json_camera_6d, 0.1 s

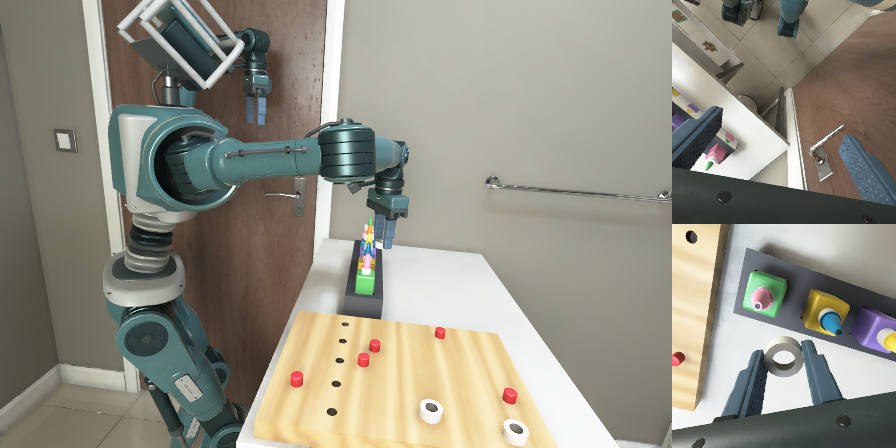R 113 41 915, -7 95 29, -42 -29 86, 33. L -236 -305 1105, -7 95 29, -45 -29 84, 110. Base. Camera 479, 7 -95 -29
{"right": {"position": [0.113, 0.041, 0.915], "rotation": [-0.907, 0.062, -0.417, -0.416, -0.293, 0.861], "gripper": 0.033}, "left": {"position": [-0.236, -0.305, 1.105], "rotation": [-0.889, 0.075, -0.452, -0.453, -0.291, 0.843], "gripper": 0.110}, "base": [0.000, 0.000, 0.000]}

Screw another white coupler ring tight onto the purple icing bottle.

{"right": {"position": [0.108, 0.022, 0.950], "rotation": [-0.820, 0.113, -0.561, -0.568, -0.277, 0.775], "gripper": 0.025}, "left": {"position": [-0.236, -0.305, 1.105], "rotation": [-0.889, 0.075, -0.452, -0.453, -0.290, 0.843], "gripper": 0.110}, "base": [0.000, 0.000, 0.000]}
